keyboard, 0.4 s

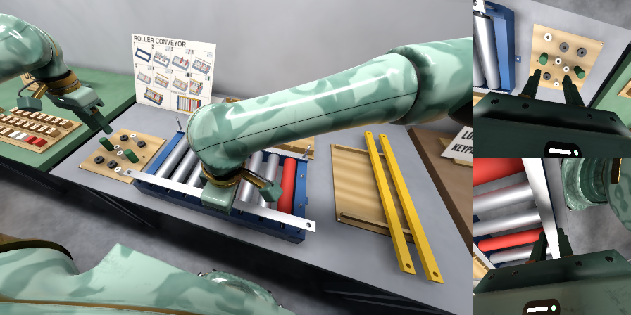R -17 350 147, 2 100 -1, -30 0 -95, 21. L -404 313 360, 0 100 0, -95 0 31, 43. Base. Head 17 52. Camera 470, 0 78 62, 100 0 0

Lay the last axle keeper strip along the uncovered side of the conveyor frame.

R> f5 x21
